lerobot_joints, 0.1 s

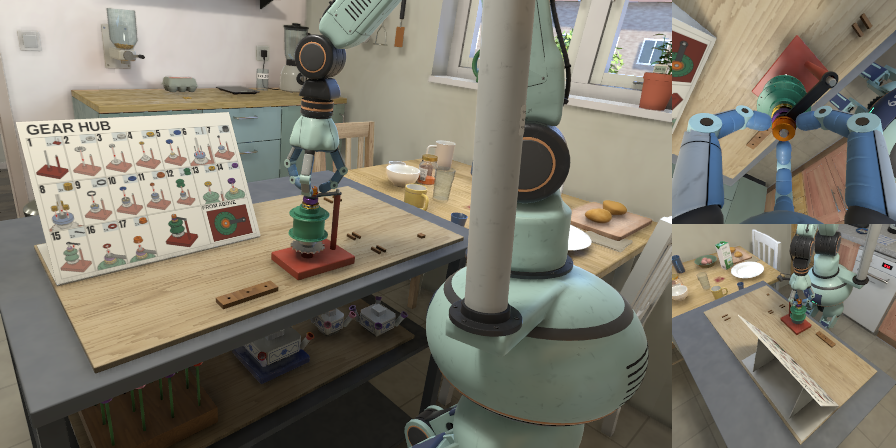R joints -21 5 128 -4 39 -161, 321 124 172, 1 1 -100, -100 -8 -1, 31, tips 0 -24 133, 21 11 133, -20 12 133. Torso joints 264. Base. Camera -295 715 466, 62 -68 -39, -71 -70 8
{"j1.pos": -20.5, "j2.pos": 4.6, "j3.pos": 127.7, "j4.pos": -4.4, "j5.pos": 39.3, "j6.pos": -161.1, "grip.pos": 22, "thumb_x.pos": 0.0, "thumb_y.pos": -24.0, "thumb_z.pos": 132.9, "index_x.pos": 20.7, "index_y.pos": 11.5, "index_z.pos": 132.9, "middle_x.pos": -20.4, "middle_y.pos": 11.5, "middle_z.pos": 132.5, "t1.pos": 263.6, "forward.pos": 0.0, "left.pos": 0.0, "turn_left.pos": 0.0}

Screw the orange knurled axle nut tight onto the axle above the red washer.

{"j1.pos": -20.4, "j2.pos": 4.7, "j3.pos": 127.6, "j4.pos": -4.3, "j5.pos": 39.4, "j6.pos": -163.5, "grip.pos": 22, "thumb_x.pos": 0.0, "thumb_y.pos": -24.0, "thumb_z.pos": 132.9, "index_x.pos": 20.6, "index_y.pos": 11.4, "index_z.pos": 132.9, "middle_x.pos": -20.8, "middle_y.pos": 11.2, "middle_z.pos": 132.5, "t1.pos": 263.6, "forward.pos": 0.1, "left.pos": 0.0, "turn_left.pos": 0.0}
